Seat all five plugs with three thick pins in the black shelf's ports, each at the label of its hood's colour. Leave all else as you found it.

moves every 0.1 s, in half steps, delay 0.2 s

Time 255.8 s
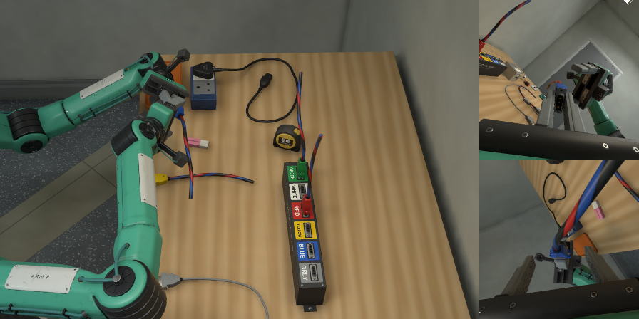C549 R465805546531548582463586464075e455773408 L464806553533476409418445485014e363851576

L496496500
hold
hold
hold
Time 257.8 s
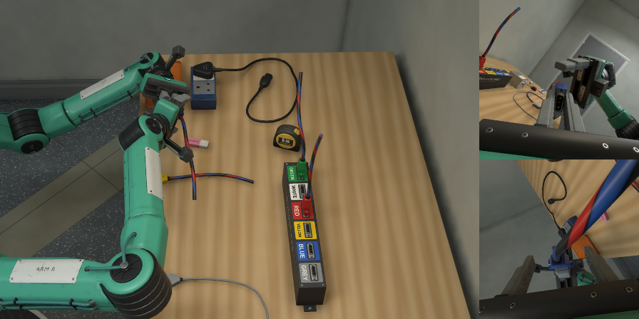C549 R468808552530549582463585463065e457774414 L465806553533476409413454481014e363851576

R496498500500500500465
hold
hold
hold
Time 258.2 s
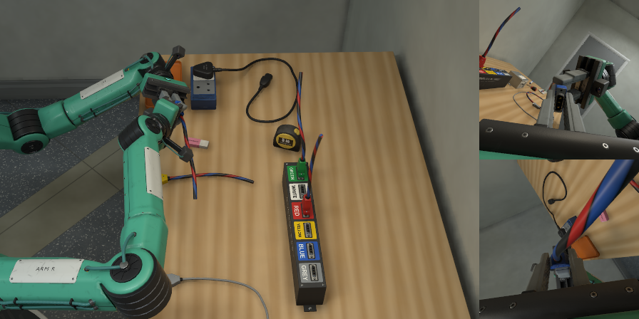C549 R467808552531549582463585463028e457774414 L465806553533476409413454481014e363851576

hold
hold
L496498500500500498526
hold
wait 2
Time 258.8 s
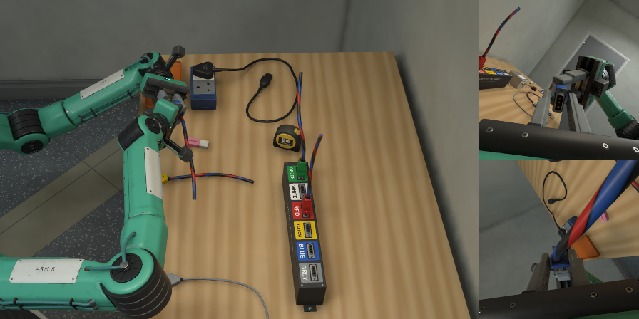C549 R467808552531548582463585463027e457774414 L464806553533476409413454481035e363851576

R506496492 L496498504
R521494475e495498478 L492500512
R543496461494498496500 L489504522
R566502456484498491500 L485506530
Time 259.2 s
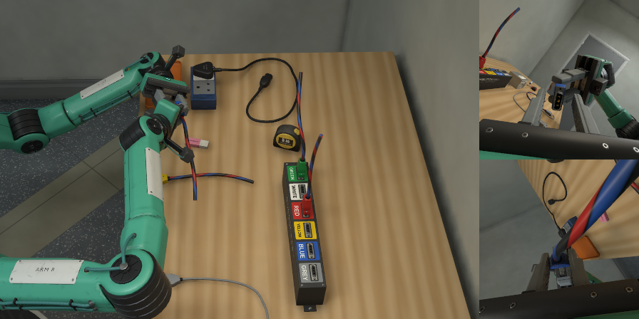C549 R469808551531548582463585463027e457774414 L464806554533476409413455481040e363851576

R579508459474496487500 L483506535
R579510461468496485500 L483506537
R577510463466496485500 L483508535
R575510464467496483500e499486516 L483508535e496496510
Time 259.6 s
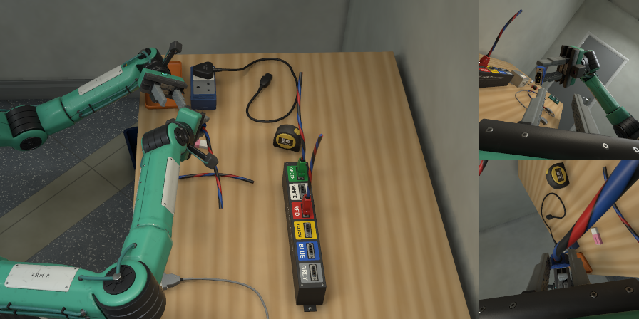C549 R483809542532557576470582452027e455773408 L462808560533476409413455481040e361851579

R575510462467496483500e499486520 L485506534
R573508460467496483500e501490520 L485506532
R572510454467496483500e501492518 L485504528
R570510450469496483500 L487504522
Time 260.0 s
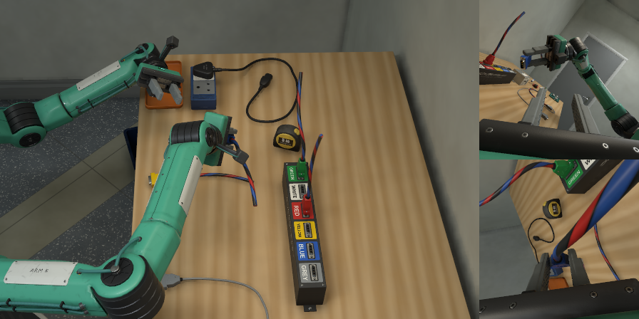C549 R500812534537569562481571432027e455770409 L460810567533476409413455481040e360851581

R566508444469496483500 L492502514
R560510438466496485500
R554510434466496485500
R548508430467496483500e496492498
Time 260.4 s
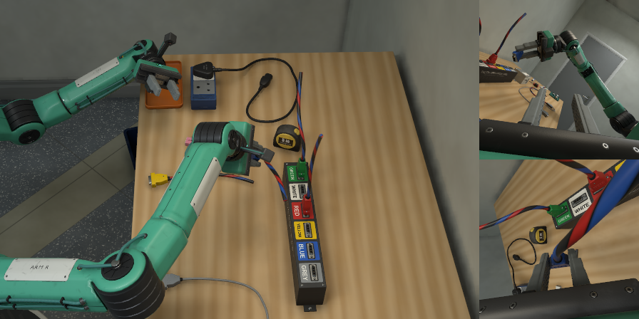C549 R515814523543577546491555417027e455769411 L458811571533476409413455481040e359851583

R543508423467496483500
R533506419469496483500e499508482
R529508417469496483500e501520474
R527512417467496483500
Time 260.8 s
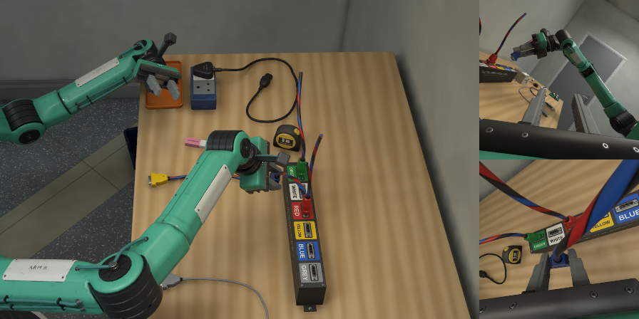C549 R525817507551581529499534406027e454768409 L458811571533476409413455481040e359851583

R531516417466496485500e501520478
R537520419468496485500e503530478
R546530432474498487500
R556540452484498491500
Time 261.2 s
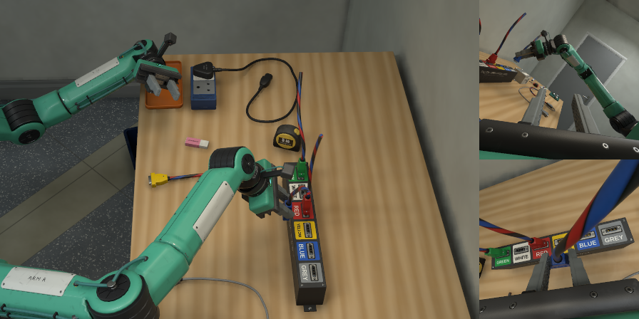C549 R532820489559580512505511401027e453772402 L458811571533476409413455481040e359850583

R553542474492500496500
R542536489
R526522501500500498500
R510508502
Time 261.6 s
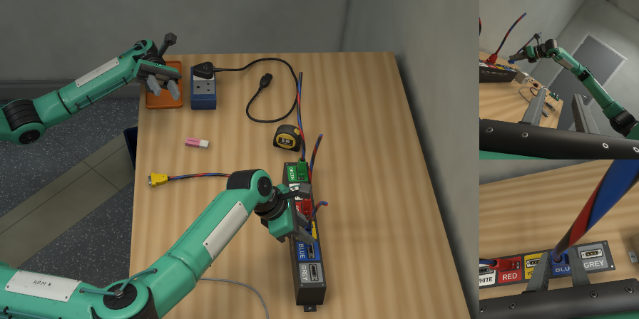C549 R543829480563577504506500400027e455777401 L458811571533476409413455481040e359851583

hold
hold
R496496500
hold
R496498500
